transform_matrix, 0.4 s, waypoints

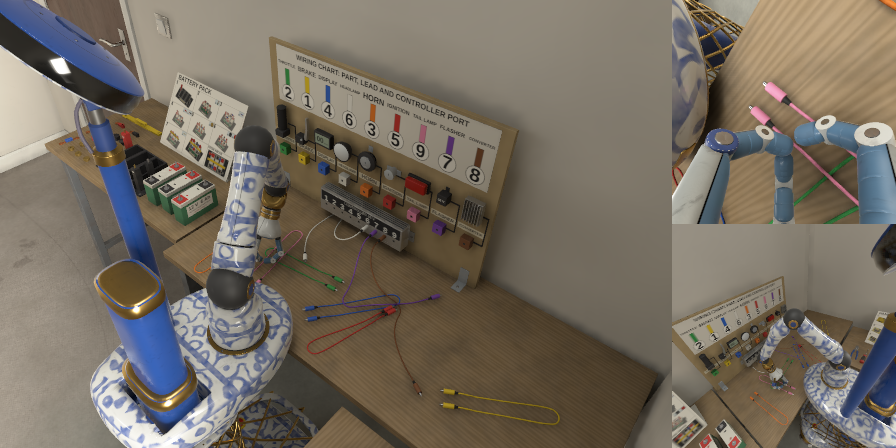R 302 198 48, -48 -11 -87, 85 19 -49, 10, tips 0 0 130, 16 10 132, -17 10 133. Base. Camera -415 -755 1236, 56 50 -66, 67 -74 1
matrix: -0.221 0.850 -0.478 0.302 0.975 0.193 -0.108 0.198 0.001 -0.490 -0.872 0.048; gripper: 0.010; thumb: 0.000 0.000 0.130; index: 0.016 0.010 0.132; middle: -0.017 0.010 0.133
base: 0.000 0.000 0.000

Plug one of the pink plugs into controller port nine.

matrix: -0.221 0.850 -0.478 0.302 0.975 0.193 -0.108 0.198 0.000 -0.490 -0.872 0.048; gripper: 0.028; thumb: 0.000 0.028 0.102; index: 0.017 0.010 0.132
